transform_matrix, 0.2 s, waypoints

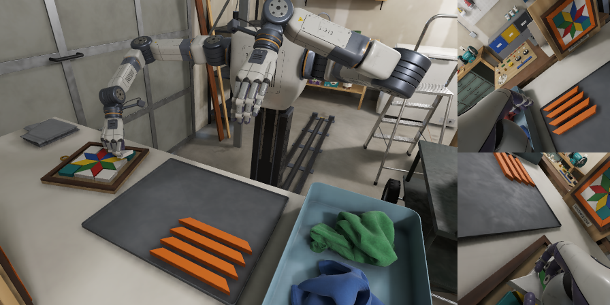R 492 -399 55, 0 1 -100, 80 60 1, 20, tips 17 22 107, 17 70 108, 7 44 65, -10 42 58, -22 41 52. L 525 113 359, 0 0 -100, -100 0 0, 96, tips 15 12 123, 21 -106 124, 4 -106 125, -13 -107 122, -28 -104 102. Base. Camera 1102 347 608, -77 -37 -52, -45 89 3
right matrix: -0.603 0.798 0.001 0.492 0.798 0.603 0.009 -0.399 0.006 0.006 -1.000 0.055; gripper: 0.020; thumb: 0.017 0.022 0.107; index: 0.017 0.070 0.108; middle: 0.007 0.044 0.065; ring: -0.010 0.042 0.058; little: -0.022 0.041 0.052
left matrix: 0.000 -1.000 0.000 0.525 -1.000 0.000 -0.002 0.113 0.002 0.000 -1.000 0.359; gripper: 0.096; thumb: 0.015 0.012 0.123; index: 0.021 -0.106 0.124; middle: 0.004 -0.106 0.125; ring: -0.013 -0.107 0.122; little: -0.028 -0.104 0.102
base: 0.000 0.000 0.000

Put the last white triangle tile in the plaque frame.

right matrix: -0.413 0.911 -0.001 0.475 0.911 0.413 0.001 -0.460 0.001 0.000 -1.000 0.051; gripper: 0.005; thumb: 0.017 0.024 0.106; index: 0.017 0.066 0.107; middle: 0.007 0.044 0.066; little: -0.022 0.040 0.053
left matrix: 0.000 -1.000 0.000 0.525 -1.000 0.000 -0.001 0.113 0.001 0.000 -1.000 0.359
